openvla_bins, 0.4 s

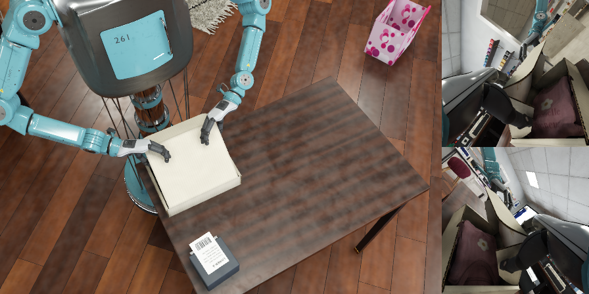R -209 45 1367, 59 56 58, 80 -33 -50, 61, tips 15 7 125, 21 86 125, 4 81 125. L -32 -33 1410, -19 90 39, 53 -25 81, 74, tips 15 -1 125, 21 -90 125, 4 -89 125. Base. Camera 1334, -2 -52 -86

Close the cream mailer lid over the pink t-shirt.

125 131 146 103 140 122 178 128 124 128 127 134 128 128 132 128 125 131 146 104 138 122 159 127 127 129 128 130 128 128 130 128 128 128 128
